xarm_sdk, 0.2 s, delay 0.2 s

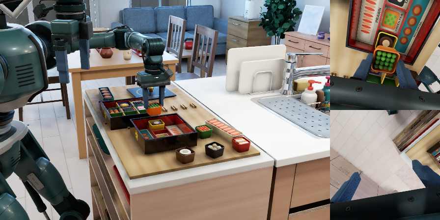R 392 -273 359, 0 0 -100, 0 100 0, 110. L 483 164 122, -1 0 -100, -81 -58 1, 48. Base. Camera 750 -1057 590, -17 92 -37, 98 18 0
right.set_servo_cartesian([391.7, -273.5, 359.4, -180.0, 0.0, 180.0])
right.set_gripper_position(850)
left.set_servo_cartesian([483.0, 163.8, 121.7, 179.6, 0.3, -54.5])
left.set_gripper_position(375)
base.move(0.0, 0.0, 0.0)

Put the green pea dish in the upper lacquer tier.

right.set_servo_cartesian([391.5, -273.4, 359.4, -180.0, 0.0, 180.0])
left.set_servo_cartesian([525.1, 101.0, 112.9, 180.2, -0.3, -59.2])
left.set_gripper_position(266)
base.move(-0.1, 0.1, 0.0)
